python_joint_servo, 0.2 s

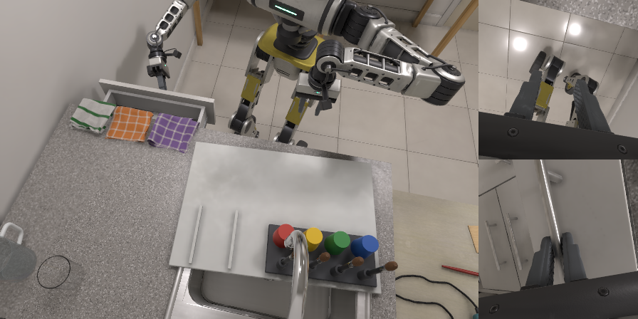R joints -31 51 13 103 -58 41 -164, 390 -330 56, 67 64 -38, 38 14 91, 12. L joints 106 60 -87 129 107 -98 -90, 324 208 267, 0 0 -100, 33 -94 0, 39. Torso joints 368. Base. Camera 920 299 1011, -41 -22 -89, -52 85 3
right.servo_j([-0.538, 0.882, 0.227, 1.790, -1.015, 0.711, -2.870])
right.gripper.move(0.012)
left.servo_j([1.854, 1.044, -1.520, 2.245, 1.871, -1.710, -1.575])
left.gripper.move(0.039)
torso.move(0.368)
base.move(0.000, 0.000, 0.000)

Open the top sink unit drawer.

right.servo_j([-0.615, 0.813, 0.334, 1.819, -1.049, 0.789, -2.875])
right.gripper.move(0.005)
left.servo_j([1.857, 1.044, -1.518, 2.245, 1.875, -1.713, -1.573])
torso.move(0.367)
